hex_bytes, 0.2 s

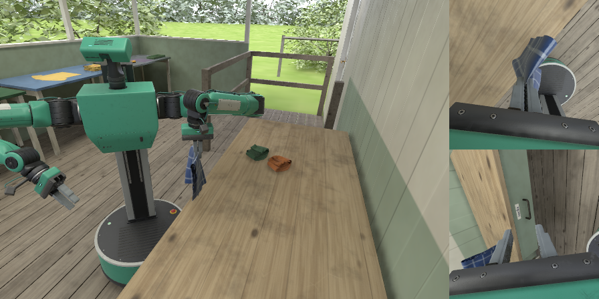R -494 562 654, 72 65 -22, -63 76 19, 38. L -86 458 818, 0 100 0, -99 0 -17, 3. Base. Camera 1493, 1 47 88, 100 -3 0

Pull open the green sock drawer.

7FD7FB805800800800A7A7FF7F8802800800800F627FF7FA7F9
